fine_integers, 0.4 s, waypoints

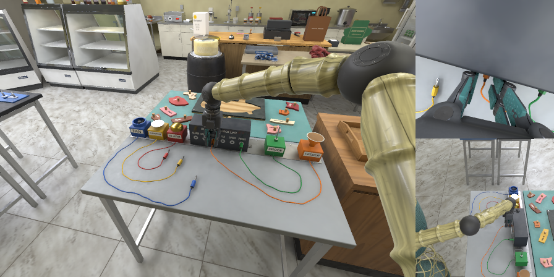R 798 178 80, 0 0 -100, 5 -100 0, 30. Camera 134 22 617, 76 20 -61, 26 -97 0
79819,17767,8001,31383,708,-74,2958

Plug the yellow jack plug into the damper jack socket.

75245,21943,10290,31373,703,-72,2959
